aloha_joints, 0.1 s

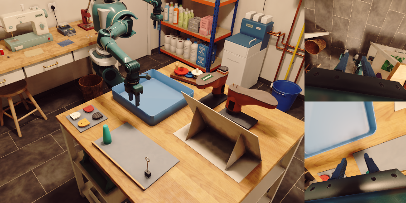R joints 80 138 -100 60 -75 80 -89, -133 -746 152, 0 0 -100, 16 -99 0, 53. L joints 103 31 -108 96 -80 78 -104, 472 121 162, 0 1 -100, 24 -97 -1, 38. Torso joints 399. Base. Camera -561 -1785 985, 37 71 -60, 89 -46 0
[1.800, 0.538, -1.888, 1.680, -1.391, 1.362, -1.806, 0.35, 1.397, 2.407, -1.739, 1.041, -1.313, 1.395, -1.555, 0.48, 0.399, 0.000, 0.000, 0.000]

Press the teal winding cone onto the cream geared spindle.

[1.799, 0.537, -1.888, 1.679, -1.391, 1.363, -1.807, 0.35, 1.430, 2.355, -1.769, 0.809, -1.299, 1.432, -1.730, 0.48, 0.399, 0.000, 0.000, 0.000]
